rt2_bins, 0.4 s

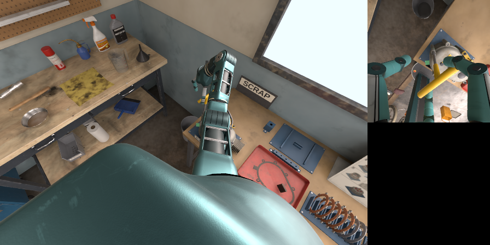R 535 371 282, 1 0 -100, 13 -99 0, 79, tips 0 -47 153, 35 20 152, -49 28 153. Base. Camera 80 51 888, 36 37 -86, 72 -69 0

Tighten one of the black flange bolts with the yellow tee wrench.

0 132 128 128 128 129 83 143 128 128 128 131 130 128 133 125 127 128 128 128
